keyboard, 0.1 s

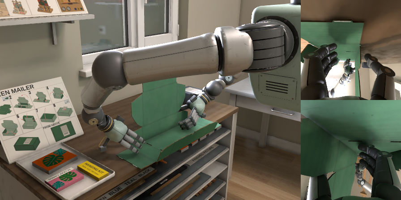R 130 563 1277, -74 58 -35, 53 17 -83, 49, tips 0 -37 145, 23 26 145, 0 30 146, -23 30 147. L -77 560 1070, 55 70 45, -64 1 77, 71, tips 0 45 145, 23 -43 147, 0 -43 147, -23 -44 147. Base. Camera 1382, 0 34 94, 100 1 0

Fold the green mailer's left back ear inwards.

R> x2 L> d5 s1
